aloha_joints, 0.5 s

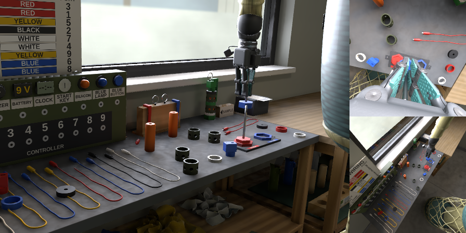R joints 131 7 -27 118 48 -21 -56, 572 -475 184, 0 0 -100, -24 -97 0, 7. Torso joints 845. Base. Camera 5 784 423, 54 -80 -24, -82 -57 5
[2.288, 0.127, -0.466, 2.065, 0.840, -0.358, -0.971, 0.06, 0.845, 0.000, 0.000, 0.000]

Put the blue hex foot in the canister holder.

[2.195, 0.354, -0.441, 2.019, 0.843, -0.207, -1.116, 0.00, 0.844, 0.000, 0.000, 0.000]
